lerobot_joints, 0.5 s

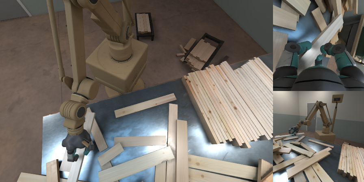R joints 78 35 145 11 45 46, 189 -633 116, 27 -67 -70, -68 -64 36, 32, tips 0 -31 119, 14 8 112, -28 16 119. Torso joints 49. Camera 407 -494 717, -20 39 -90, 89 46 1
{"j1.pos": 78.4, "j2.pos": 34.8, "j3.pos": 145.4, "j4.pos": 10.5, "j5.pos": 45.0, "j6.pos": 45.6, "grip.pos": 24, "thumb_x.pos": 0.0, "thumb_y.pos": -30.9, "thumb_z.pos": 118.8, "index_x.pos": 14.3, "index_y.pos": 8.2, "index_z.pos": 112.5, "middle_x.pos": -28.0, "middle_y.pos": 16.2, "middle_z.pos": 119.2, "t1.pos": 49.3}

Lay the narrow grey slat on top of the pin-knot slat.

{"j1.pos": 78.2, "j2.pos": 33.3, "j3.pos": 144.5, "j4.pos": 10.4, "j5.pos": 44.7, "j6.pos": 45.8, "grip.pos": 13, "thumb_x.pos": 0.0, "thumb_y.pos": -20.8, "thumb_z.pos": 113.8, "index_x.pos": 14.5, "index_y.pos": 8.2, "index_z.pos": 112.2, "middle_x.pos": -13.7, "middle_y.pos": 8.0, "middle_z.pos": 111.0, "t1.pos": 49.3}
